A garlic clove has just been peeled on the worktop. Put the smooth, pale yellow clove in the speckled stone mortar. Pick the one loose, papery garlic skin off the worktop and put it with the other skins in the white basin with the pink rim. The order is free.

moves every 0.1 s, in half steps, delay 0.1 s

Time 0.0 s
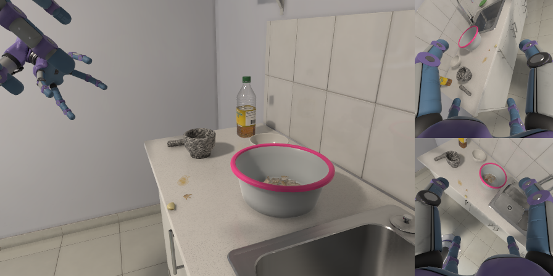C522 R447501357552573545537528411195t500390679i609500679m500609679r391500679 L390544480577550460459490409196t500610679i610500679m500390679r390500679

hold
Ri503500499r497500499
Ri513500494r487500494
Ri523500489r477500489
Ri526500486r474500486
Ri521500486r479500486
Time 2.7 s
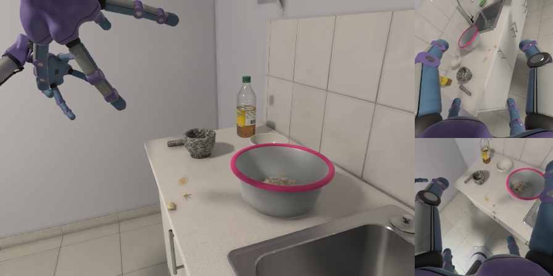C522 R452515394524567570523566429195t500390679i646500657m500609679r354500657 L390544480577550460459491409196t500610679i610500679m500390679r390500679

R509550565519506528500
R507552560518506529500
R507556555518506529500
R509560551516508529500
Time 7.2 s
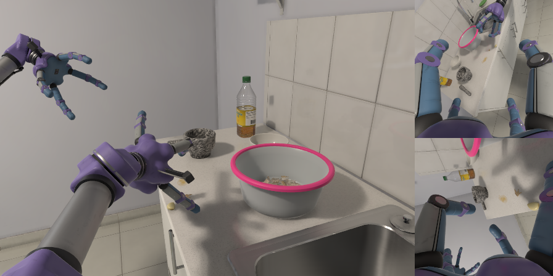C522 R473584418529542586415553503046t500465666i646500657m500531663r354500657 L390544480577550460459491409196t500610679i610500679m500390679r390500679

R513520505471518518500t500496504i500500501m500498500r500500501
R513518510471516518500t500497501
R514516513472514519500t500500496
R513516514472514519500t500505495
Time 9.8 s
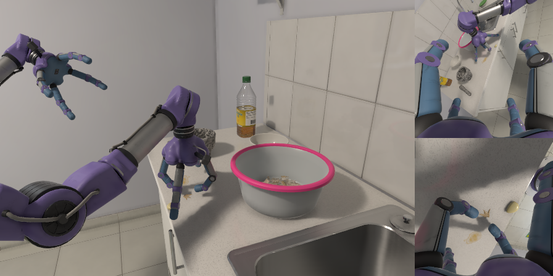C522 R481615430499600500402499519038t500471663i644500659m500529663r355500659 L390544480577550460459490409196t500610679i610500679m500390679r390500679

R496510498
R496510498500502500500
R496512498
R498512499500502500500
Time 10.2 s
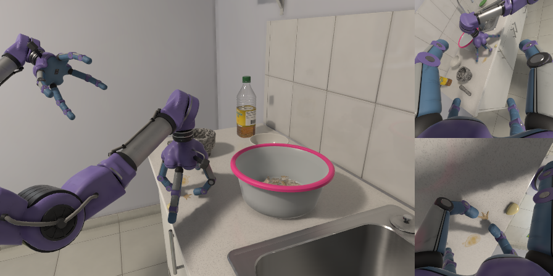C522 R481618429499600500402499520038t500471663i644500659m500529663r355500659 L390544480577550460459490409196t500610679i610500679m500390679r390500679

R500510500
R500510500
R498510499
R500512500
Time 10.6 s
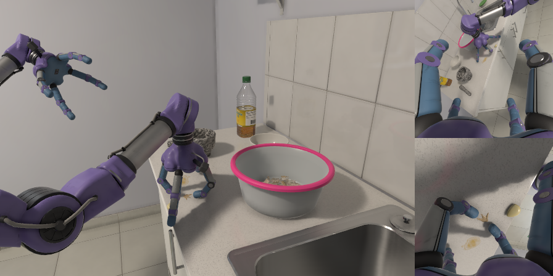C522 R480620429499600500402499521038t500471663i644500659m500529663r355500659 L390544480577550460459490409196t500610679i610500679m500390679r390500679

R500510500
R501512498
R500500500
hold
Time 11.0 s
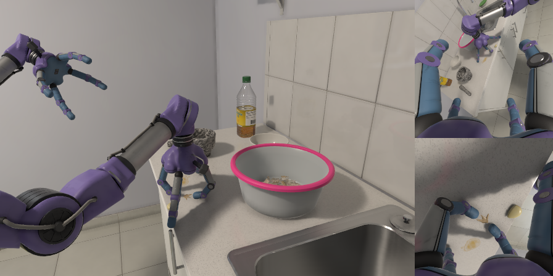C522 R480620429500600500402500521037t500472662i644500659m500528662r355500659 L390544480577550460459491409196t500610679i610500679m500390679r390500679

Rt500499501
Rt500500501
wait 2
Rt500503500i502500498m500497500
R501504498t500507500m500494500
Rt500503498i500500499m500494497r501500500
Rt500505496i497500503m500490494r504500503
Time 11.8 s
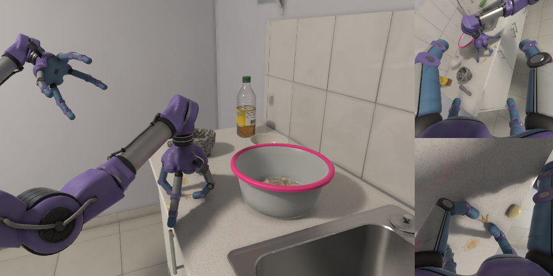C522 R480620429500600500402500521029t500476662i643500660m500525663r356500659 L390544480577550460459491409196t500610679i610500679m500390679r390500679

R500504500t500507496i493500505m500489493r508500506
Ri492500506r507500506
R498504499m500495498r507500506
R499508497498500499500t500504498i492500506m500494498r506500505
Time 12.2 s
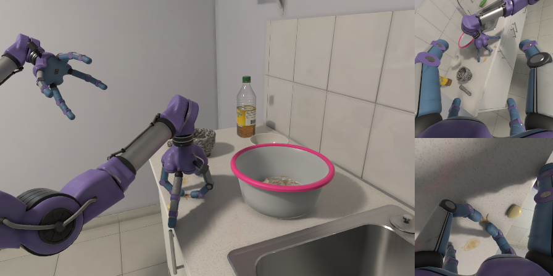C522 R480620429500600501402500521018t500480660i639500664m500518658r363500665 L390544480577550460459491409196t500610679i610500679m500390679r390500679

Rm500493497r507500505
Rt500505497i492500506
R500508500m500493496r507500505
hold
Ri492500506m500492496
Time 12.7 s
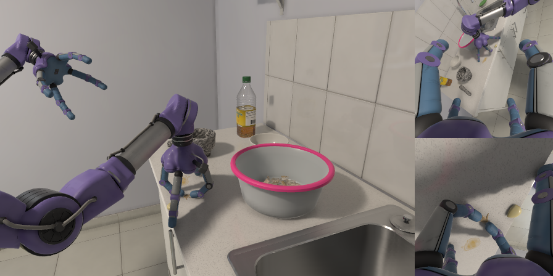C522 R480620429500600500402500521018t500480661i638500665m500517659r364500666 L390544480577550460459491409196t500610679i610500679m500390679r390500679

Rr507500505
R499502497
R499496497
R498488499
R500482500t500503500i495500504m500497499
R502470501500502500500r503500502
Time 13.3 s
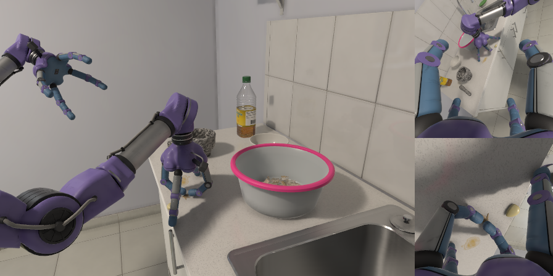C522 R480618429500600500402500521005t500485657i631500670m500510656r369500670 L390544480577550460459490409196t500610679i610500679m500390679r390500679

R503472499t500502500m500498500r502500501
Rt500495504i517500487m500506506r484500487
Rt500498503i513500490m500502504r488500490
Rt500497504i514500489m500507506r486500489
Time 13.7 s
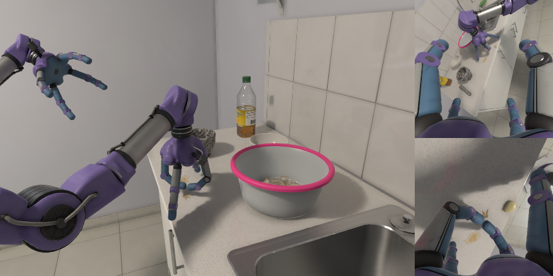C522 R480614429500600500402500522007t500485660i637500665m500511659r363500665 L390544480577550460459490409196t500610679i610500679m500390679r390500679

R500500500500498500500t500487502m500517503
R501500503500494500500
R503502503500492500500r499500499
R503502503500492500500
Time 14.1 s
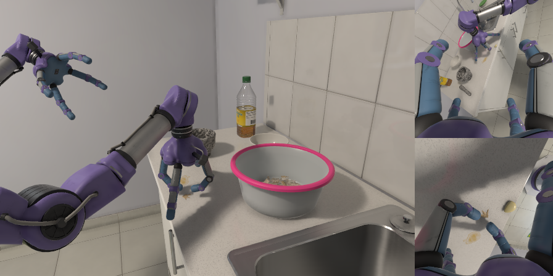C522 R481614429500600500402500519034t500473663i645500658m500526662r354500658 L390544480577550460459491409196t500610679i610500679m500390679r390500679

R501502503500494500500
hold
Rr498500498
hold
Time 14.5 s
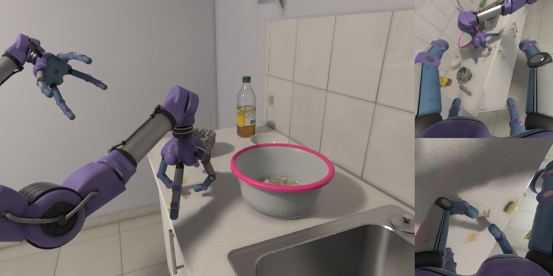C522 R481614430500600500401500516038t500471663i646500658m500529663r356500660 L390544480577550460459491409196t500610679i610500679m500390679r390500679

hold
R498504499r497500497
R498508499
R496510498500502500500
R496510498
R496510498500502500500
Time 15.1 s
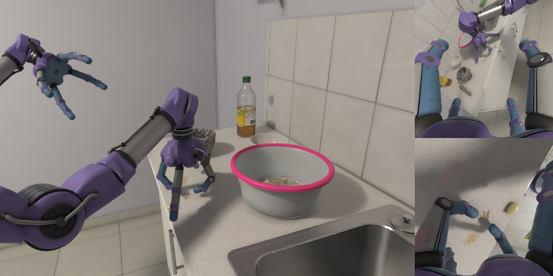C522 R480616429500600500401500516038t500471663i646500658m500529663r356500660 L390544480577550460459490409196t500610679i610500679m500390679r390500679

R498510499500502500500
R498510499
R498512499
R498512499
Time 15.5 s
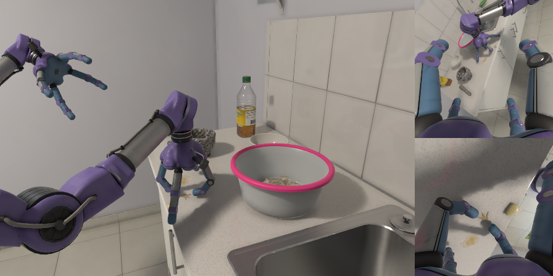C522 R480618429500600500402500517038t500471663i646500658m500529663r356500660 L390544480577550460459490409196t500610679i610500679m500390679r390500679

R498512499
R500510500
R500510500
R500510500
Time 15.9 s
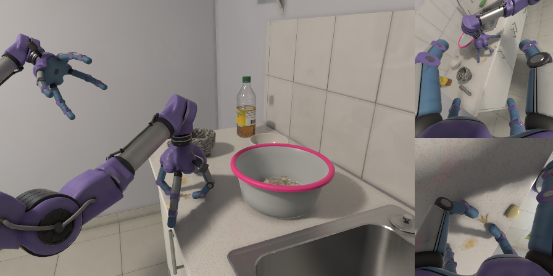C522 R480620429500600500402500517038t500471662i646500658m500529662r356500660 L390544480577550460459491409196t500610679i610500679m500390679r390500679

hold
R500500500r498500498
Rt500501500i499500501m500498500r499500499
Rt500503498i495500505m500495497r503500502
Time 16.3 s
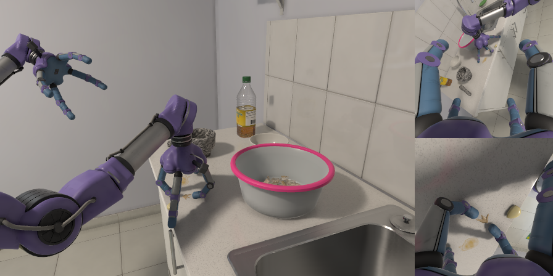C522 R480620429500600500402500517038t500471662i646500658m500529662r357500660 L390544480577550460459490409196t500610679i610500679m500390679r390500679

Rt500504498i492500506m500494497r507500505
Ri492500507r508500506
Ri492500506r507500505
Rt500507502i507500494m500494503r490500492
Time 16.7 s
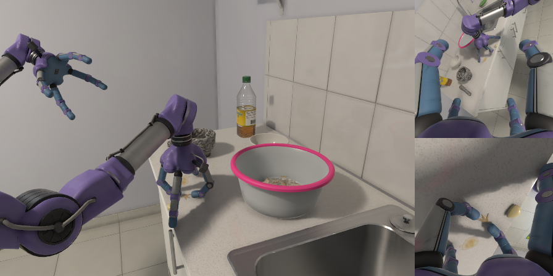C522 R480620430500600501402500517028t500475660i639500664m500523659r365500666 L390544480577550460459491409196t500610679i610500679m500390679r390500679

Rt500498502i507500494m500502503r489500491
Rt500502499i502500498m500497499r492500494
Rt500506496i493500505m500491494r501500501
Rt500509496m500489494r508500506
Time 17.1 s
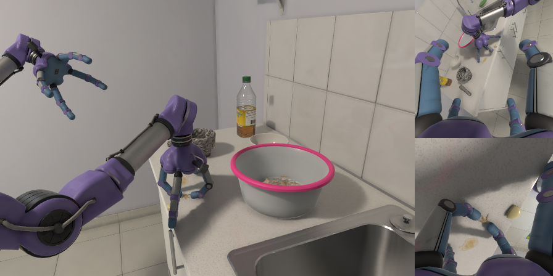C522 R480621429500600500402500517024t500477661i642500661m500521660r357500661 L390544480577550460459491409196t500610679i610500679m500390679r390500679

R500500500t500506498i492500506r509500507
R500504500i492500506r508500506
Rt500505497i492500505m500491495r508500506
Ri492500505
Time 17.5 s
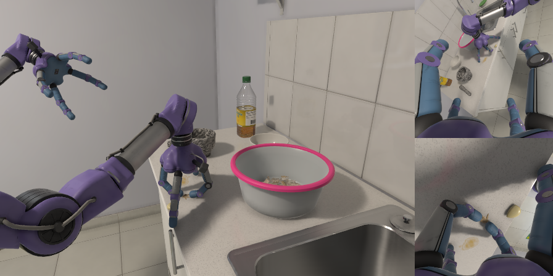C522 R480620429500600500402500517018t500481661i637500665m500518660r363500665 L390544480577550460459491409196t500610679i610500679m500390679r390500679

Rt500506497i492500505r508500506
R498508499
Rt500507496i492500505
hold
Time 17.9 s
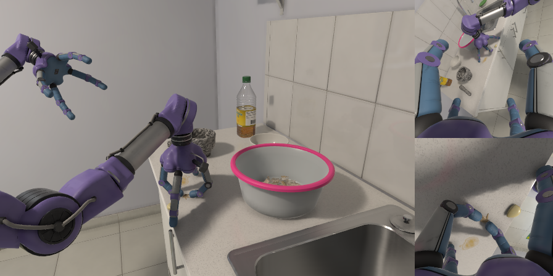C522 R480620429500600500402500517017t500481662i635500666m500518661r364500666 L390544480577550460459491409196t500610679i610500679m500390679r390500679

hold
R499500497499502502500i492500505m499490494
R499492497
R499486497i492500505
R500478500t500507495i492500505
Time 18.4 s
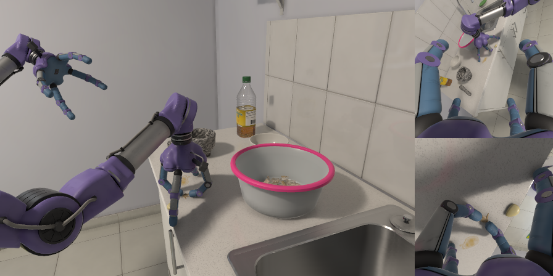C522 R480619429500600500402500518017t500481662i629500669m500518661r369500670 L390544480577550460459490409196t500610679i610500679m500390679r390500679

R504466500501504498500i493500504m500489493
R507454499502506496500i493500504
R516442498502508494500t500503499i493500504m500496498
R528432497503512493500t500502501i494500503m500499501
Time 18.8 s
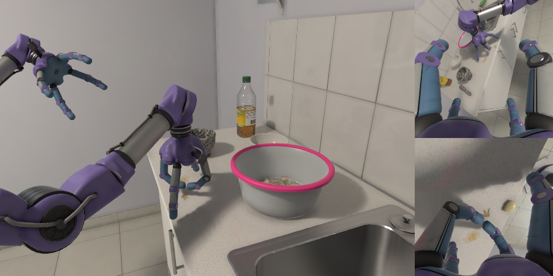C522 R481611429502600501402501521001t500488657i621500674m500508655r371500671 L390544480577550460459490409196t500610679i610500679m500390679r390500679

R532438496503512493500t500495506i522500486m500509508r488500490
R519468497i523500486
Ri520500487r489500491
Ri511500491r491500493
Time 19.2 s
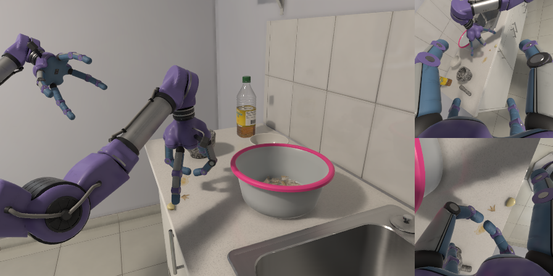C522 R486601428506600503404505527011t500484663i638500664m500515662r365500667 L390544480577550460459491409196t500610679i610500679m500390679r390500679

hold
R495502496503500499500t500492500m500509501
R482510486509498499500t500487499m500514500r495500496
R466518472518496499500t500489500m500512500r496500496
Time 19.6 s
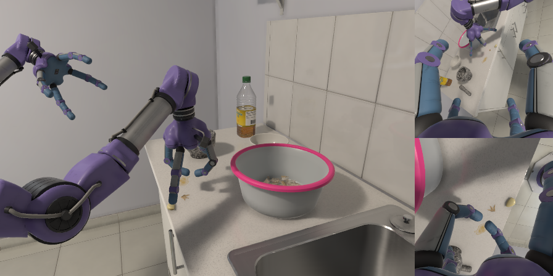C522 R485601428506600504404505527022t500479663i645500658m500520663r357500661 L390544481577550460459490409196t500610679i610500679m500390679r390500679

R448524458524496499500r497500497
R441528451528494501500r497500497
R447534451528490501500r495500496
R462540458526488500500
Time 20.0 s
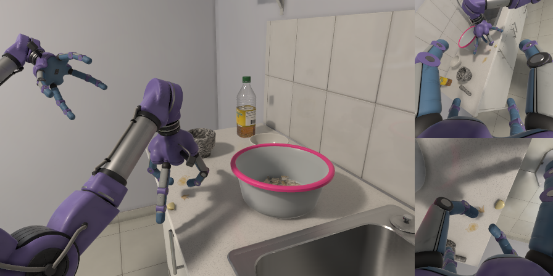C522 R474606420507597522403502524040t500470663i646500658m500530663r357500661 L390544480577550460459490409196t500610679i610500679m500390679r390500679

R478538471523490501500r497500497
R491532485517492501500
R498518495510494502500
hold
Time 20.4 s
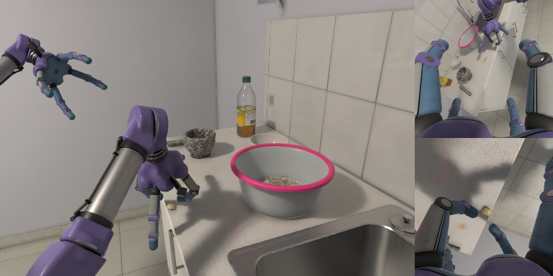C522 R470613415506593536402500517040t500470663i646500658m500530663r354500657 L390544480577550460459491409196t500610679i610500679m500390679r390500679

R502500501
hold
R500502500
R500506500500496500500
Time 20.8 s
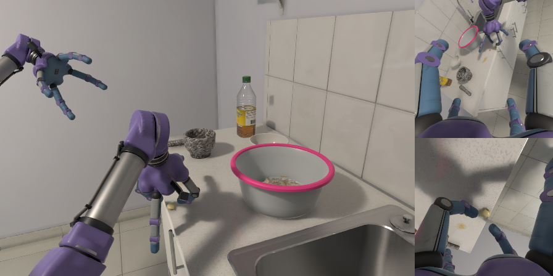C522 R470614415505593537401498517040t500470663i646500658m500530663r354500657 L390544480577550460459490409196t500610679i610500679m500390679r390500679

R501508503500492500500
R501510503498490499500
R500510504499490497500
R500510504501490498500
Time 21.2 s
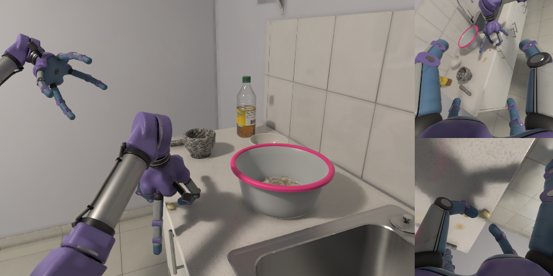C522 R470615415503593537401499511040t500470663i646500658m500530663r354500657 L390544480577550460459491409196t500610679i610500679m500390679r390500679

R501510503500490500500
R502510501500494500500
R500510500
R500510500
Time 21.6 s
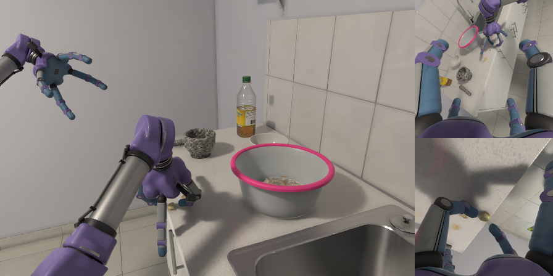C522 R470618416502593537400500505040t500470663i646500658m500530663r354500657 L390544480577550460459491409196t500610679i610500679m500390679r390500679

R500510500
R500510500
R500510500
R500512500
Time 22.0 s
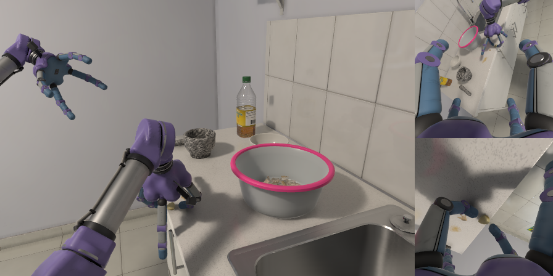C522 R470620416502593537400500506040t500470663i646500658m500530663r354500657 L390544480577550460459491409196t500610679i610500679m500390679r390500679

R500500500
hold
hold
hold
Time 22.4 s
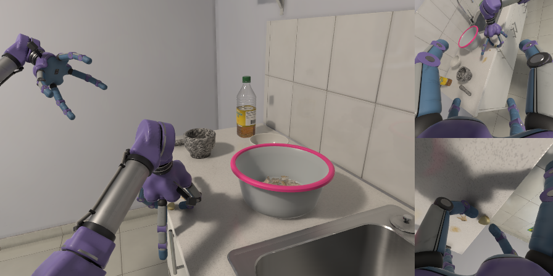C522 R470620416502593537400500506040t500470663i646500658m500530663r354500657 L390544480577550460459491409196t500610679i610500679m500390679r390500679

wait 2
Rt500507500m500493500
Rt500512500m500488500
Rt500512500m500488500
Rt500501499m500497498r501500501
Rt500502498i496500504m500494496r505500504
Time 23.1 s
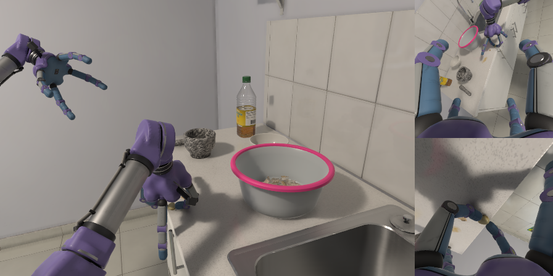C522 R470620416502593537400500506018t500482663i646500658m500520663r354500657 L390544480577550460459491409196t500610679i610500679m500390679r390500679

R500500500t500502498i494500505r507500506
Rt500505498i492500506m500494497r508500506
Ri492500506r508500506
Rt500502499i492500506m500498500r508500506
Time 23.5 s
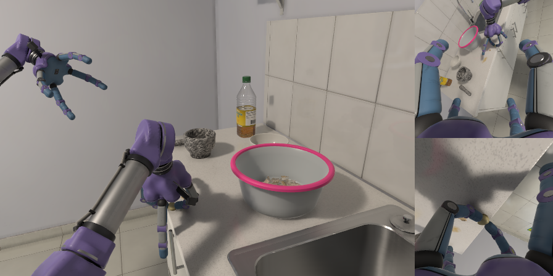C522 R470620416502593537400500506014t500483662i638500664m500516660r362500664 L390544480577550460459490409196t500610679i610500679m500390679r390500679

R500502500t500501500i492500505m500500501r508500505
Ri493500505r507500505
Rt500501499m500499500r504500503
Ri499500501m500498499r501500501
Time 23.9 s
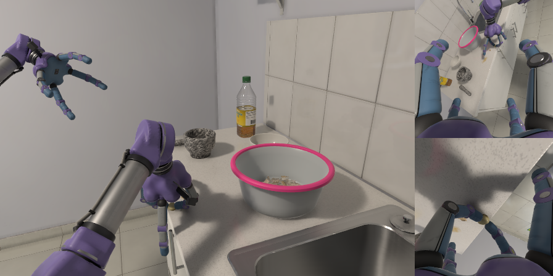C522 R470620416502593537400500506015t500483662i629500670m500517662r371500670 L390544480577550460459491409196t500610679i610500679m500390679r390500679

Rt500502499i499500501m500497499r502500501
Rt500501499m500498499r501500500
Ri501500499r499500499
hold
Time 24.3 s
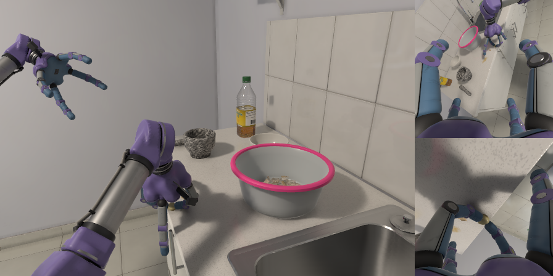C522 R470620416502593537400500506015t500482662i629500671m500517662r372500670 L390544480577550460459491409196t500610679i610500679m500390679r390500679

R500496500
R500482500
R498462504500502500500r499500499
R492442518504512502500i501500500
